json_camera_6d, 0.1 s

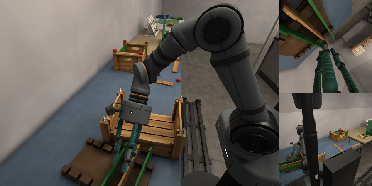R -52 223 469, -23 97 -4, 95 22 -23, 40. Base. Camera 1361, 3 -82 -56
{"arm": {"position": [-0.052, 0.223, 0.469], "rotation": [0.216, 0.094, 0.972, 0.948, 0.216, -0.232], "gripper": 0.040}, "base": [0.000, 0.000, 0.000]}

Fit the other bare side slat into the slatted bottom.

{"arm": {"position": [-0.052, 0.222, 0.470], "rotation": [0.216, 0.095, 0.972, 0.948, 0.217, -0.232], "gripper": 0.040}, "base": [0.001, 0.031, 0.000]}
